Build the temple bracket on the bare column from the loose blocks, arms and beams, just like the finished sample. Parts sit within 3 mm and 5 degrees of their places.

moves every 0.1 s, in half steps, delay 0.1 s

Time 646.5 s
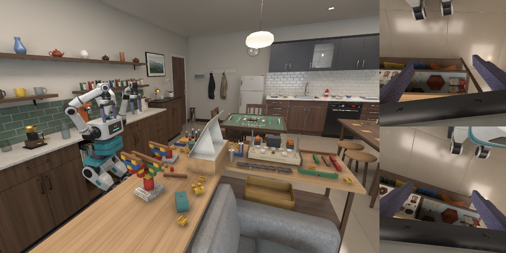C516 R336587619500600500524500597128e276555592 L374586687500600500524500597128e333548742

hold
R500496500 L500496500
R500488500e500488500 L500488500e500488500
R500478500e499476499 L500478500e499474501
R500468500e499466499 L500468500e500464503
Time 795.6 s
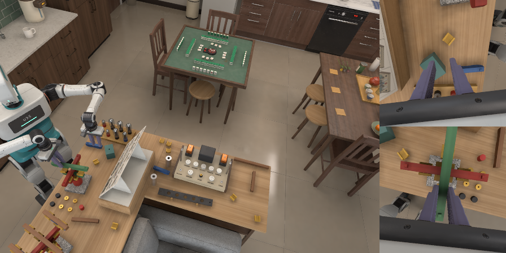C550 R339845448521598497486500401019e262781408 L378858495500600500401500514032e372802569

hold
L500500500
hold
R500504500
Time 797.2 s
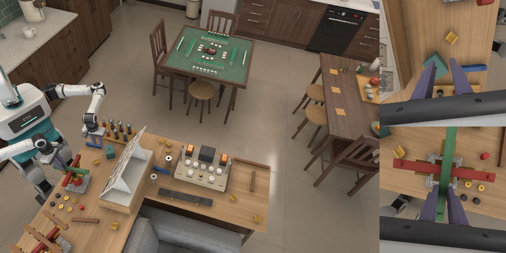C550 R338853447521598497486500401019e262784407 L378858495501600500401501514032e372802569

R500510500
R500512500
R500510500
hold
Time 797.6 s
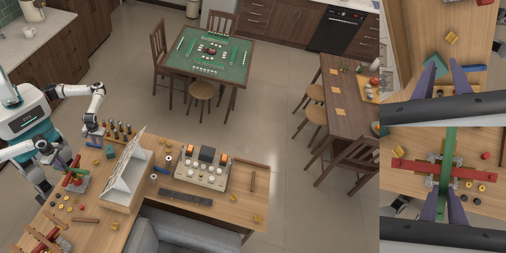C550 R338855447521598497486500401019e262785407 L378858495501600500401501514032e372802569

hold
hold
R500500500500500500513
hold
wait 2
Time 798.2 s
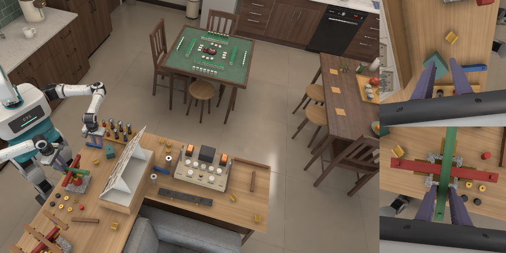C550 R338856447521598497486500401032e262785407 L378858495501600500401501514032e372802569

R500494500
R500480500
R499460498
R497438495499500503500
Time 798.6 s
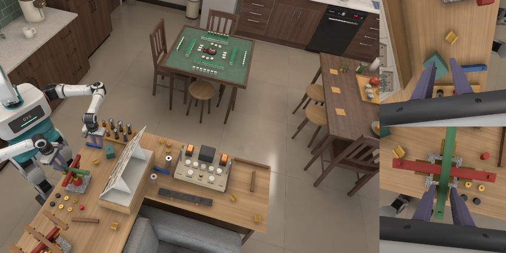C550 R338851447521598497486500401032e262784407 L378858495501600500401501514032e372802569

R489430476502502511500
R477434446503504519500
R470448429504504524500
R472464432503502519500
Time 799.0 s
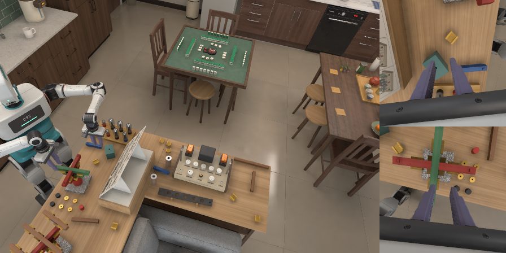C550 R334837437508600499484500401032e260780408 L378858495501600500401501514032e372802569

R477478446503502515500
R484486460499502510500e496492501 L500500500
R492492477499500506500e497492502
hold
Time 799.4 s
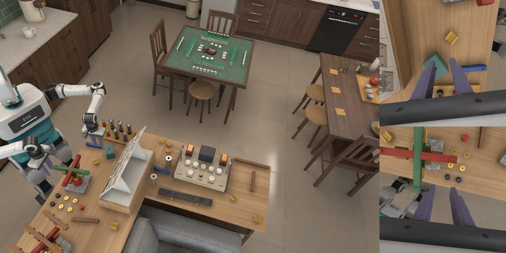C550 R330833428501600500483501401032e258779408 L378858495501600500401501514032e372802569

R499500498
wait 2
B498500503
B491500511
B482500522
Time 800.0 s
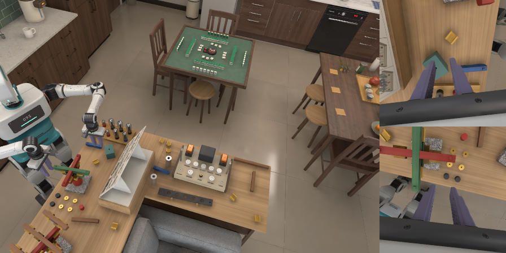C550 R330833428500600500484500401032e259779409 L378858496500600500401500513032e370802571

R498492504 L498494504 B472499533
R499492506 B463498543
R499498503 L498496504 B456498552
L498498504500498500500 B450498560
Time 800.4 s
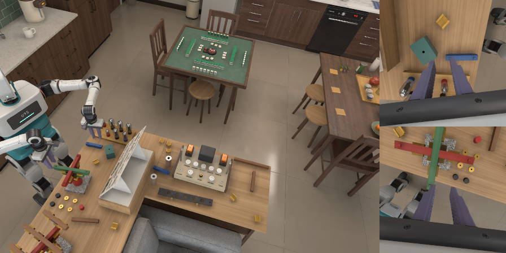C550 R329833446500600500495500400032e261778419 L369858518500600500400500502032e350802595

B444497567
R499498503 B440496572
B438495574
B437495575
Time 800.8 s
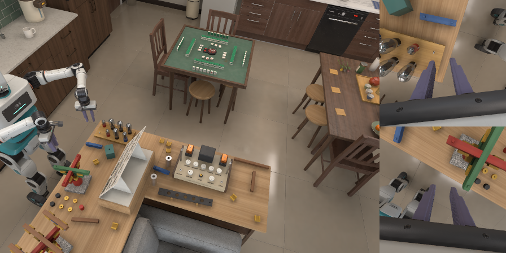C550 R322833478500600500516500401032e261778438 L346857557500600500402500480032e309802628

L500500500 B438496575
B439496574
B442496570
B447496564
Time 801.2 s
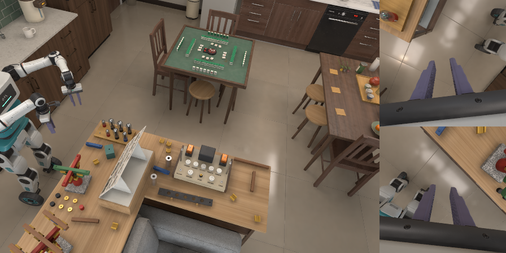C550 R307832509500600500539500408032e257778456 L311857592500600500409500458032e260802653

B454497556
R502502496 B461498548
R503502498 L503502498 B468499539
B477500528
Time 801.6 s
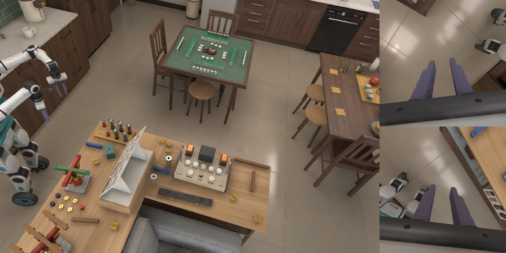C550 R292832529500600500554500416032e252778467 L282857611501600500418501443032e225802662

L503500498 B486500517
R504506495 L505506497501502502500
B504500506
R502504499 B512500513
